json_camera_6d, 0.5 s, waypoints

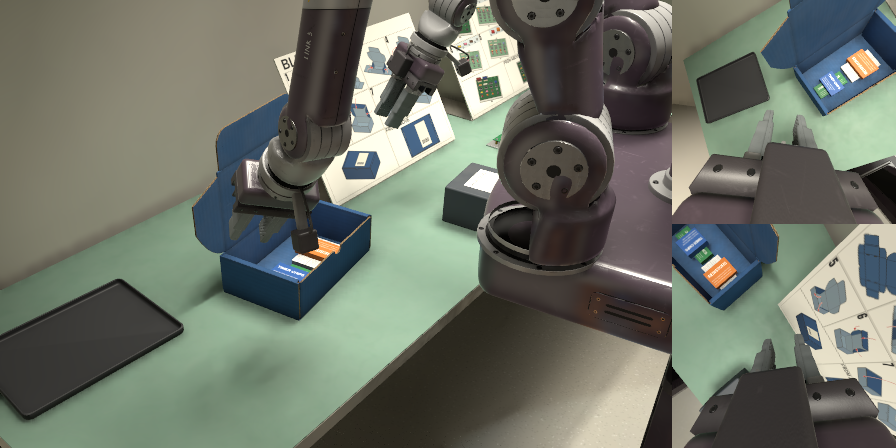R 96 -198 1306, -45 78 43, -44 -62 65, 30. L -112 5 945, -40 48 78, 91 10 41, 30. Base. Camera 701, 0 -85 -52
{"right": {"position": [0.096, -0.198, 1.306], "rotation": [-0.776, -0.104, -0.623, -0.440, -0.618, 0.651], "gripper": 0.030}, "left": {"position": [-0.112, 0.005, 0.945], "rotation": [-0.121, -0.872, 0.474, 0.908, 0.095, 0.407], "gripper": 0.030}, "base": [0.000, 0.000, 0.000]}

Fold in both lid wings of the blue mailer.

{"right": {"position": [-0.003, -0.195, 1.276], "rotation": [-0.521, -0.101, -0.848, -0.772, -0.368, 0.518], "gripper": 0.030}, "left": {"position": [-0.175, -0.007, 0.980], "rotation": [0.179, -0.926, 0.331, 0.984, 0.162, -0.079], "gripper": 0.030}, "base": [0.000, 0.000, 0.000]}
